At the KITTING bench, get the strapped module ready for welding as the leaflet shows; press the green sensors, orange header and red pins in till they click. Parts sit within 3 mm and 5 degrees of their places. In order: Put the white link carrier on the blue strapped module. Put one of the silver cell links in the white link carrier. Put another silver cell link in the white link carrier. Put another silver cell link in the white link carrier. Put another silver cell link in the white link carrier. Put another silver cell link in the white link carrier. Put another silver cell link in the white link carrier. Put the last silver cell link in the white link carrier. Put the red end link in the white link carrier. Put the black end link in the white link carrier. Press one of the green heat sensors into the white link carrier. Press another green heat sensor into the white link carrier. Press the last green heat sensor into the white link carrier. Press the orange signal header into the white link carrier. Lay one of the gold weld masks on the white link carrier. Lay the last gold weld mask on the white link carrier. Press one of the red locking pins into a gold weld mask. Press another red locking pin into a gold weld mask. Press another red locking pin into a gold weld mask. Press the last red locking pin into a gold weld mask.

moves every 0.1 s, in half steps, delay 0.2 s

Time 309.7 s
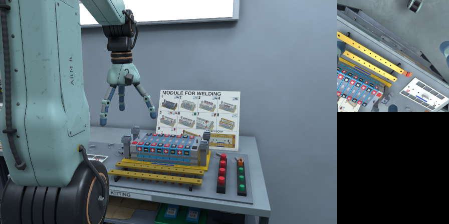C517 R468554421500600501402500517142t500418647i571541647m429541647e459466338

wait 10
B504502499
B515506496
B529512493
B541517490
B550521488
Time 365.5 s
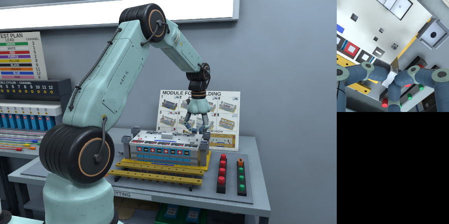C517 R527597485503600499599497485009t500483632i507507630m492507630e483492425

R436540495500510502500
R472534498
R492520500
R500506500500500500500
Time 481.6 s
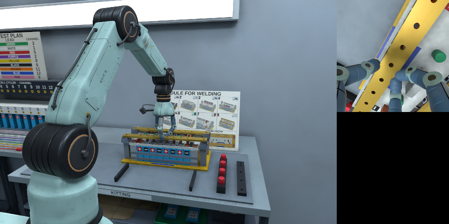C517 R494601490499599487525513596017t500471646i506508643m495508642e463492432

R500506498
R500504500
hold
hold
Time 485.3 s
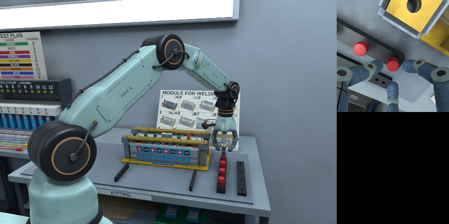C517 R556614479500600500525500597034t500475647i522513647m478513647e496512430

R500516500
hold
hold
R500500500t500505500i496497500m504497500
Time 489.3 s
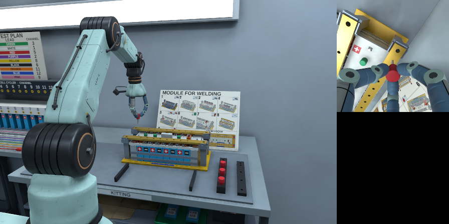C517 R460587524501600499525500597015t500485645i513508646m486508646e449497441

R500506500
hold
hold
R500502500503500495500
R498506500508500483500
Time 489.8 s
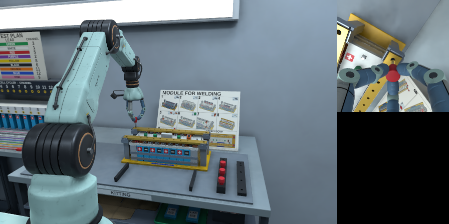C517 R458590525500600500525500597015t500485645i513508646m486508646e448499443

R496510497508500481500
R496510497504500489500
R500510500
R502514500
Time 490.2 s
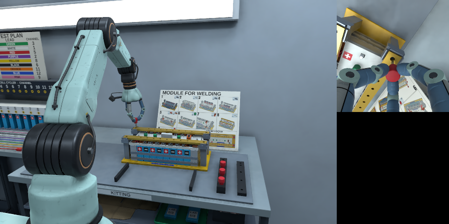C517 R458592525509600504524494597015t500485645i513508646m486508646e446497442

R500518500
R500522500
R502526502
R502502502500500500500
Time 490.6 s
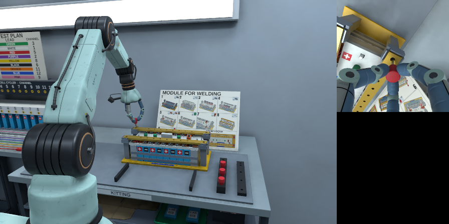C517 R458592525511599505525493597014t500485645i513508646m486508646e445496442

hold
hold
hold
hold
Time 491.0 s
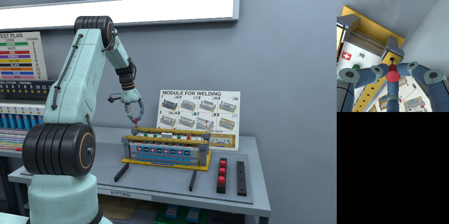C517 R458592525511599505524492597014t500485645i513507646m486508646e445496441

hold
R500500500
R500496500
hold
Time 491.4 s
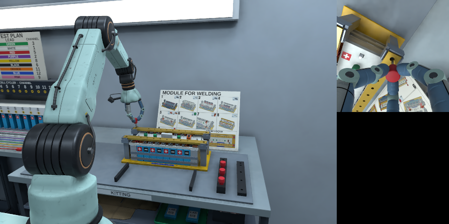C517 R458592525511599505525492597014t500485645i513507646m486508646e445496441

hold
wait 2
R500498500
hold
R500496500
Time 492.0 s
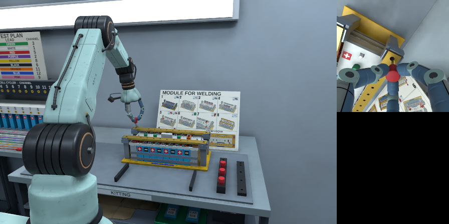C517 R458591525511599505525492597014t500485645i513507646m486508646e445496441

hold
R500498500
R500498500
hold
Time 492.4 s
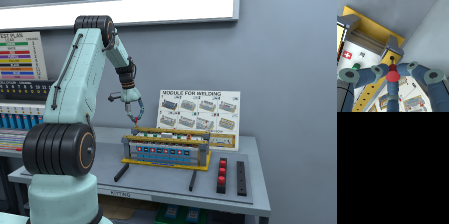C517 R458591525511599505525492597014t500485645i513507646m486508646e445496441

R500498500
hold
hold
hold
R500500500497500504500
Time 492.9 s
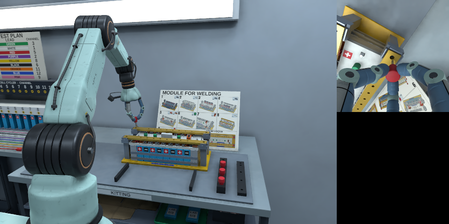C517 R458590525511599505525492597014t500485645i513507646m486508646e445496441

R502500500496498507500
R502500500496500511500
R502498498495500513500
R502498500496500511500
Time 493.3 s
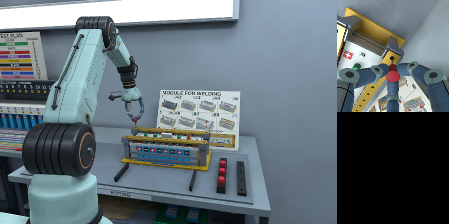C517 R458590525507600503524495597014t500485645i513507646m486508646e446497442

R500500500496500509500
hold
hold
hold
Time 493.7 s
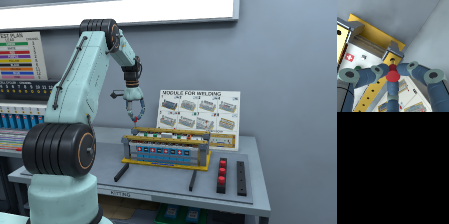C517 R458590525499600500524500597014t500485645i513507646m486508646e448498443

R500502498
R502506500
R502510500
R500512500
R500512500
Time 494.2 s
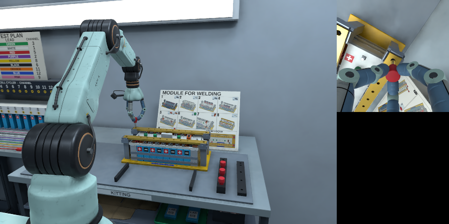C517 R458591525499600500524500597014t500485645i513507646m486508646e448499443

R500510500
R500510500
R500510500
R500512500
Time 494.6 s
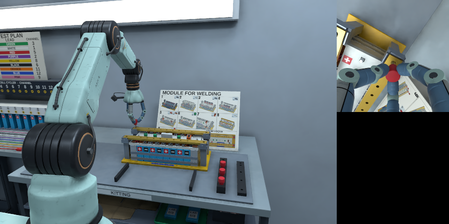C517 R458594525499600500524500597014t500485645i513507646m486508646e448499444

R500514500
R500516500
R500514500
R500516500
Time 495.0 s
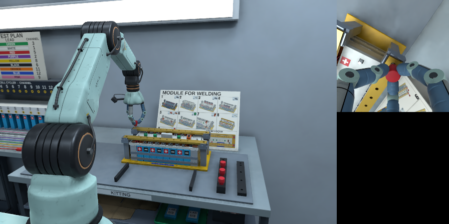C517 R458595525499600500524500597014t500485645i513507646m486508646e448500444

R500518500
R500522500
R500524500
R500526500
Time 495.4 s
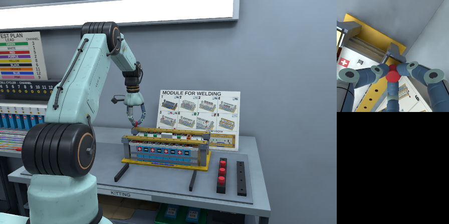C517 R458596525499600501524499597014t500485645i513507646m486508646e448500445

R500524500
R500524500
R500528500
R500530500
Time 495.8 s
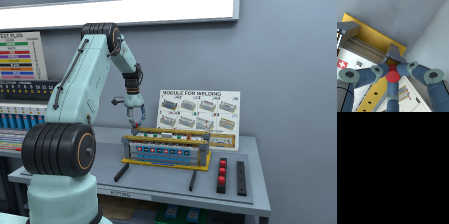C517 R458598525499600501525499597014t500485645i513507645m486508645e448501445

R500502502
hold
hold
hold
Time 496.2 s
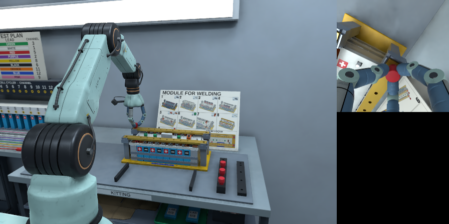C517 R458598525499600500525500597014t500485645i513507645m486508646e448501445

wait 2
R500500500
R500498500
R500498500
hold
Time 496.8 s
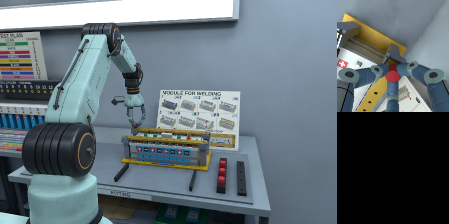C517 R458598525499600500524500597015t500485645i513507646m486508646e448501445

hold
Rt500512494i484491491m516491491
Rt500500499i499500500m501500500
Rt500498500i502501500m498501500
Rt500497500i503502500m497502500
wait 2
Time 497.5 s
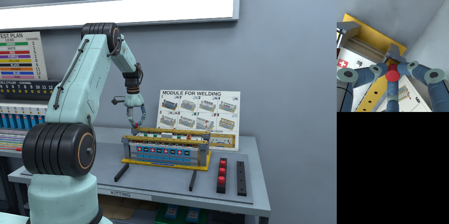C517 R458598525499600500524500597019t500483646i515508646m484509646e448501445

Rt500499500i502501500
Rt500498500i502501500m499501500
R500492498t500498501i502501500
R502478498t500498501
R521468486t500495501i504503501m496502501
R556468465500502500500i504502500
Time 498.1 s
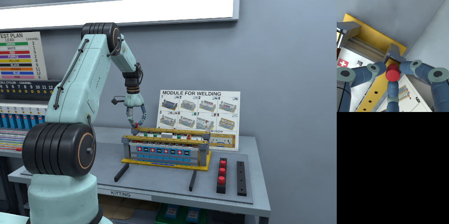C517 R458597525499600500524500597025t500480646i518510646m482511646e448500445

R585470444500504500500i503502500
R601476435500504500500m498501500
R608484431498504500500
R608490431498504500500
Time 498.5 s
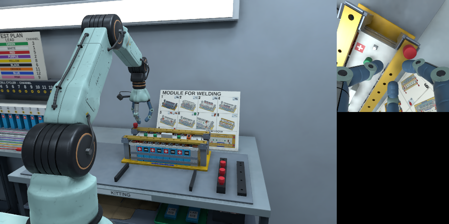C517 R469590518499600501526499597034t500475647i522512646m479512647e452494439

R608492431498506500500
R608494431
R606498432498504500500
R606504432498504500500
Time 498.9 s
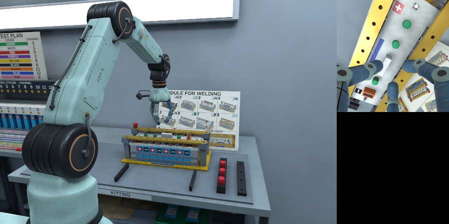C517 R493587502499600500529500596035t500475647i522513646m478513647e461489430

R608508431498506498500
R608510432
R608516432500504500500
R606522432500506500500
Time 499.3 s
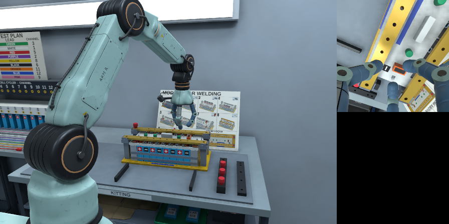C517 R516588487499600500532500595035t500475647i522513646m478513647e470487424

R604534434
R597548438498504498500
R580568449
R550586467
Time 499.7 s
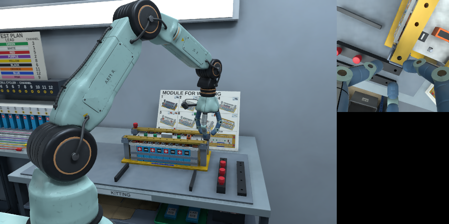C517 R539593472499600500535500594035t500475647i522513646m478513647e481491421

R526582485
R507558495
R500534500
hold
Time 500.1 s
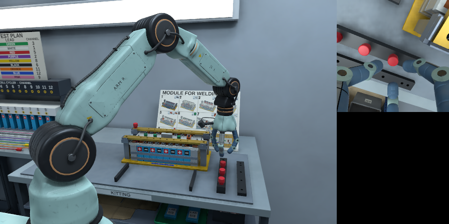C517 R552609464499600499537501593035t500475647i522513646m478513647e492500422

R500502500
hold
hold
R500512502
R500524502
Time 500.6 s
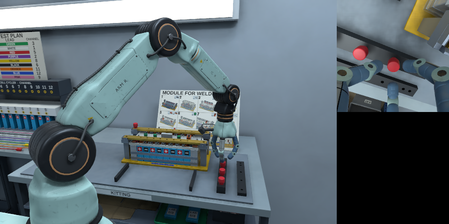C517 R552614464500600499537501593035t500475647i522513646m478513647e493502423

R500528500
R500528500
R500518500
hold
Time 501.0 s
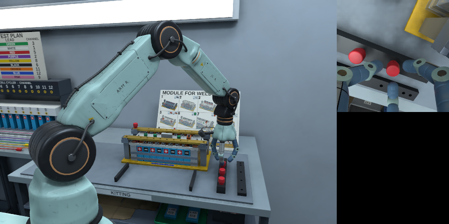C517 R552618464500600499537501593035t500475647i522513646m478513647e494504424

hold
Rt500505500i496498500m505497500
hold
Rt500505500i496498500m505497500
Rt500505500i496498500m505497500
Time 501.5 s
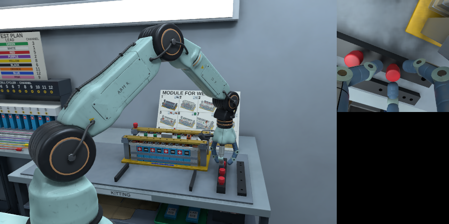C517 R552620464500600499537501593033t500476647i521512646m478513647e494505424

Rt500505500i496498500m505497500
Rt500505500i496498500m505497500
Ri496497500m503498500
Rt500505497i495497497m507496496
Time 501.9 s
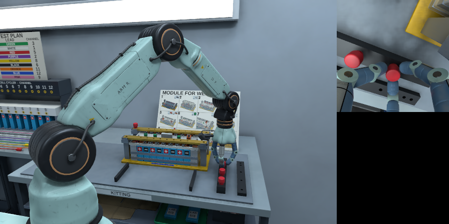C517 R552620464500600499537501593020t500482647i517510647m485509647e494505424

Rt500515492i483490489m519489488
Rt500523487i474485481m528484479
Rt500518490i479488486m522486485
Ri479488487
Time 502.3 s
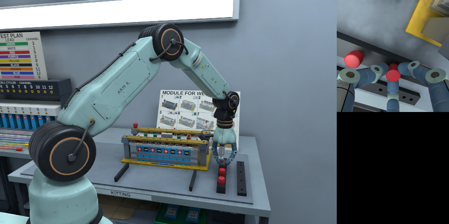C517 R552620464500600499537501593016t500484646i514508646m487508647e494505424

hold
Rt500517491
hold
R500498500
R500486500
R500470500
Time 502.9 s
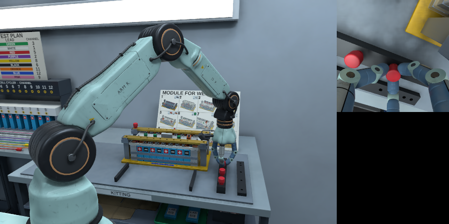C517 R552620464500600499537501593015t500485646i514509646m487508646e494505424

R497442505
R495420515
R491410535
R484412556t500518490i478487486m523485484
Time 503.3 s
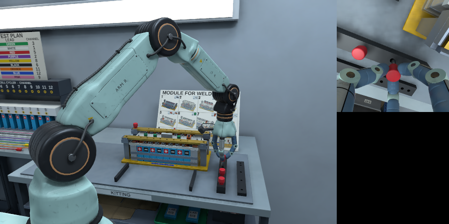C517 R552611465500600500537500593015t500485646i514509646m487508646e492502423

R479422573t500521488i475485483m526484481
R478434585t500523486i473484480m528482478
R477452593t500524486i472483479m529481477
R473464599
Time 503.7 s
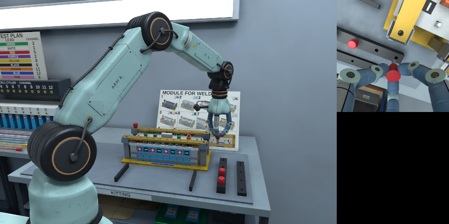C517 R548593478500600500537500593015t500485646i514509646m487508646e487498424

R474484597
R476502585
R485520552
R494526521
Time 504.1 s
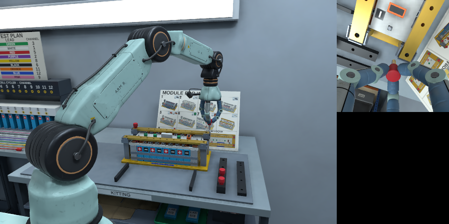C517 R543586498500600499537501593015t500485646i514509646m487508646e486506433

R499516506t500522487i474485482m526483480
Rt500517491i480488487m521486485
hold
hold
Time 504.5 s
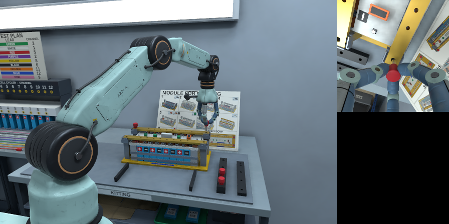C517 R541590503500600499537501593015t500485646i514509646m487508646e486512438

R500502498
R500506498
R500510498
R500512498
R500510498
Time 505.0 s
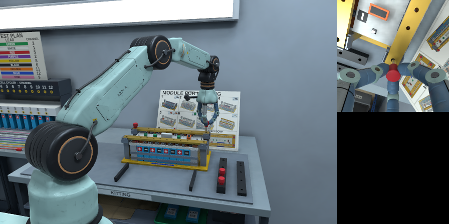C517 R541591503500600500536500593015t500485646i514509646m487508646e486512438

R500510500
R500510500
R500510500
R500510500
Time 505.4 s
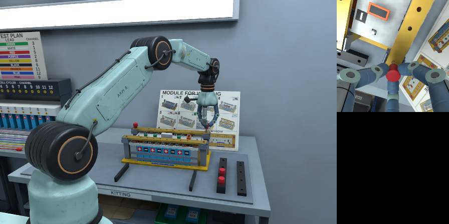C517 R541594503500600500536500593015t500485646i514509646m487508646e487512438

R500512500t500520489i477486485m524484483
R500514500t500522487i474484482m526482480
R500514500t500524485i472483479m529481477
R500514500
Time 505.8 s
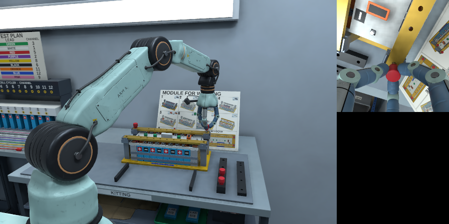C517 R541595503500600500536500593015t500485646i514508646m487508646e487513438

R500516500
R500518502
R500522502
R500524500
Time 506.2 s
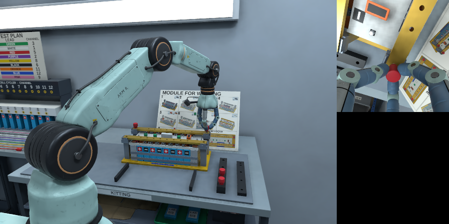C517 R541596503500600500536500593015t500485646i514509645m487508646e487513438

R500524500
R500524500
R500524500
R500526500m529483477
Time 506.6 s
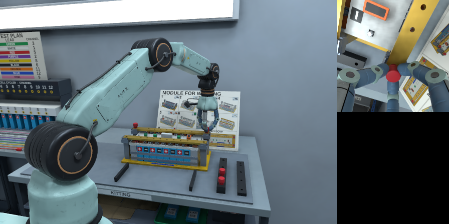C517 R541598503500600500536500593015t500485646i514508645m487508646e487514439

R502502502
hold
R500504500500500500500
hold
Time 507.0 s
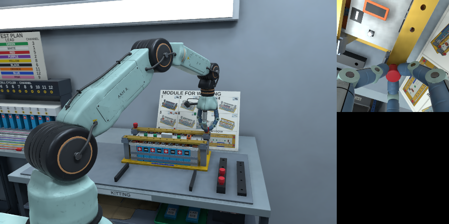C517 R541598503500600500537500593015t500485646i514508645m488508646e487514439

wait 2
R500500500
R500496500
Rt500522488i474485482m527484481
Rt500518491i478487486m523486485
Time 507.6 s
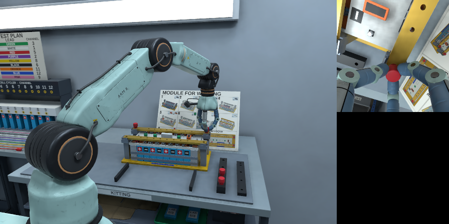C517 R541598503500600500537500593015t500485646i514508645m487508646e487514438

Rt500521489i475486483m525485482
Rt500523486i473484480m528483478
Rt500519490i478487485m523486484
Rt500507497i492495496m508495496
Rt500499500i501500500m499501500
Rt500497500i503502500m497502500
Rt500496500i503502500m497502500
hold
Ri501500500m497501500
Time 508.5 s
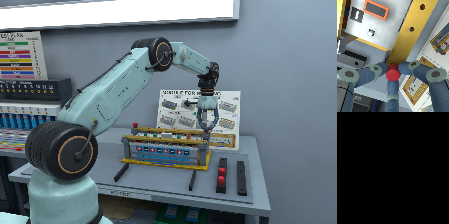C517 R541598503500600500537500593020t500482647i516509646m485509647e487513438

Rt500498500i501500500
R500498500
R498486500
R500474492t500496500i504502500m496502500
R506470460
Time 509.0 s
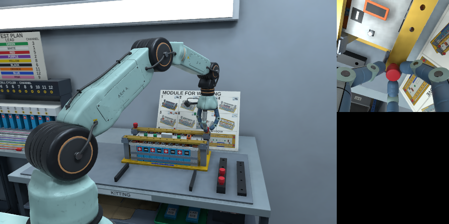C517 R541597503500600500536500593026t500479646i518510646m482511646e487513438

R512476423
R513488398i501501501
R513502388
R514516384
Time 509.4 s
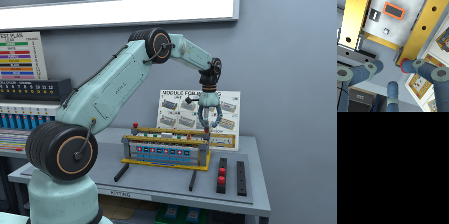C517 R543592494500600500536500593033t500475646i521512646m479512646e486505433

R515526387
R514538391
R513552397
R510566414
